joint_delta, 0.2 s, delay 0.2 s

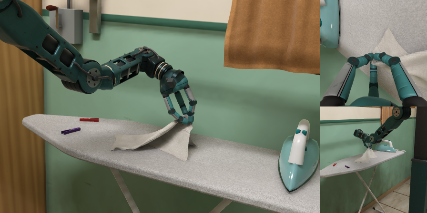R joints 10 46 56 -69 -90 -101, 591 -271 988, -3 -50 -87, 11 86 -50, 1, tips 0 -8 154, 7 4 153, -9 5 152. Torso joints 707. Camera -460 -646 1321, 88 40 -26, 42 -90 6

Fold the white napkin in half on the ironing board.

R485584468503488463537t500532478i468481470m533481471
